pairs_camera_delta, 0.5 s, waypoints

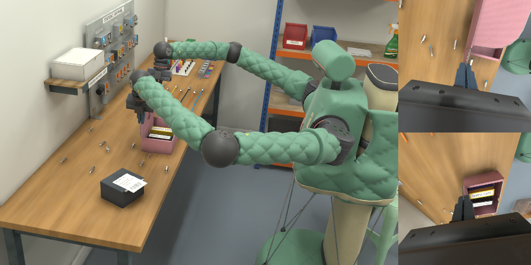R -200 -179 2078, -15 97 20, 98 17 -9, 2. L -240 -51 1827, -7 71 70, 99 16 -6, 2. Base. Camera 990, 6 -88 -46

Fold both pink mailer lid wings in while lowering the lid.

R: position x=+16 y=+3 z=-4 rotation rx=-2.2 ry=+16.2 rz=+9.9 grip=-2 | L: position x=+16 y=+0 z=+6 rotation rx=+2.7 ry=-16.3 rz=-7.6 grip=-2 | base forward=+0 left=+0 turn_left=+0.0
